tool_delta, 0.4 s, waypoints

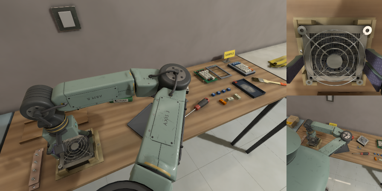R -260 492 229, 0 100 0, -92 0 -39, 107. Base. Head -20 44. Camera 544, 0 70 72, 100 0 0

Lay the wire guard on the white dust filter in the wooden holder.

R500500508500500500497 B500500500
